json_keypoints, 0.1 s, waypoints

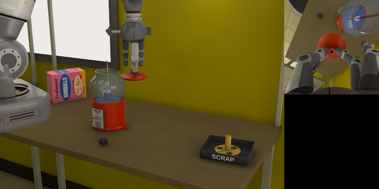R 561 51 274, 0 0 -100, 56 83 0, 19, tips 0 -22 175, 30 99 175, 0 21 177, -30 94 176. Camera -275 -1084 591, 58 76 -29, 79 -61 -1
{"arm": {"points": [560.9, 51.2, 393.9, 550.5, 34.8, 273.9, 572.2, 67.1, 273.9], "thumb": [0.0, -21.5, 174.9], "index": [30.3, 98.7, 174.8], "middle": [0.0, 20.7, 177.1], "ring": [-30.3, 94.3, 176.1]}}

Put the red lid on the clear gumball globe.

{"arm": {"points": [558.5, 86.2, 437.3, 553.8, 73.7, 317.4, 562.9, 96.9, 317.2], "thumb": [0.0, -1.6, 167.0], "index": [30.3, 94.5, 176.2], "middle": [0.0, -8.6, 164.0], "ring": [-30.3, 94.2, 176.0]}}
